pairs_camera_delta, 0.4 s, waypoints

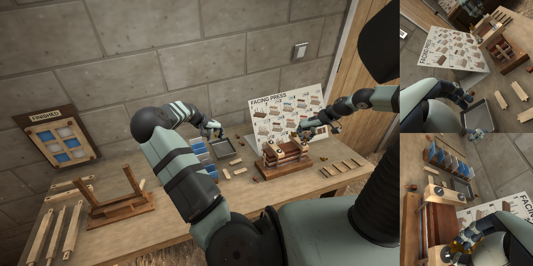R 452 23 862, 12 78 61, -82 -26 50, 8, tips 12 26 105, 21 46 106, 5 47 105, -8 36 47. L 67 28 874, 12 78 61, -82 42 -39, 41, tips 13 -12 105, 20 -66 105, 5 -66 105, -8 -34 55. Base. Camera 779, -12 -79 -61

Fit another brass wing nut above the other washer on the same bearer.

R: position x=+3 y=+6 z=+5 grip=-8 thumb thumb_x=+2 thumb_y=+11 thumb_z=-3 index index_x=-2 index_y=-7 index_z=-3 middle middle_x=+0 middle_y=-4 middle_z=-2 ring ring_x=+0 ring_y=-1 ring_z=+0 | L: position x=+0 y=+0 z=+0 grip=+1 thumb thumb_x=+0 thumb_y=+0 thumb_z=+0 index index_x=+0 index_y=+0 index_z=+0 middle middle_x=+0 middle_y=+0 middle_z=+0 ring ring_x=+0 ring_y=+0 ring_z=+0 | base forward=+0 left=+0 turn_left=+0.0
